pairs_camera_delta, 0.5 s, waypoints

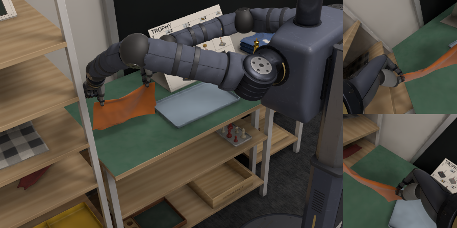R -99 -122 1765, -7 87 49, -57 -44 70, 0, tips 15 40 125, 17 53 126, 7 45 63, -10 43 56, -22 42 51. L -266 -47 1677, 14 78 62, 57 45 -69, 0, tips 15 -39 125, 17 -52 126, 7 -45 63, -10 -43 56, -22 -42 51. Base. Camera 1918, -6 -81 -59

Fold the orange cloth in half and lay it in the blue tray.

R: position x=+1 y=-1 z=+1 rotation rx=-0.2 ry=+0.2 rz=+0.6 thumb thumb_x=+3 thumb_y=+31 thumb_z=-15 index index_x=+6 index_y=-31 index_z=-16 middle middle_x=+0 middle_y=+0 middle_z=+1 ring ring_x=+0 ring_y=+0 ring_z=+0 little little_x=+0 little_y=+0 little_z=+0 | L: position x=+0 y=-1 z=+2 thumb thumb_x=+3 thumb_y=-32 thumb_z=-15 index index_x=+6 index_y=+30 index_z=-16 middle middle_x=+0 middle_y=+0 middle_z=+0 ring ring_x=-1 ring_y=+0 ring_z=+0 little little_x=+0 little_y=+0 little_z=+0 | base forward=-1 left=+0 turn_left=-8.3
